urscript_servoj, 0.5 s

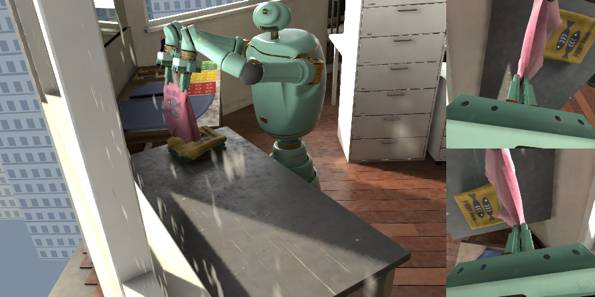R joints 120 19 -88 76 132 -113 -3, 581 -80 1169, 29 5 -96, 95 14 29, 5. L joints 109 11 -70 76 132 -140 33, 566 54 1168, 29 5 -96, -95 -13 -29, 6. Torso joints 303. Base. Camera 1097 1473 1676, -38 -80 -47, -88 47 -8
servoj([2.0943, 0.3337, -1.5336, 1.3334, 2.3016, -1.9674, -0.0598]) # right
rq_move(242) # right
servoj([1.9095, 0.1970, -1.2260, 1.3258, 2.3005, -2.4425, 0.5758]) # left
rq_move(241) # left
set_torso([0.303])
set_base([0.000, 0.000, 0.0000])

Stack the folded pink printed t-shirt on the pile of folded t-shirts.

servoj([2.0962, 0.3309, -1.5350, 1.3329, 2.3019, -1.9676, -0.0553]) # right
rq_move(255) # right
servoj([1.9092, 0.2011, -1.2249, 1.3308, 2.3017, -2.4425, 0.5751]) # left
rq_move(245) # left
set_base([-0.003, -0.043, 0.0000])
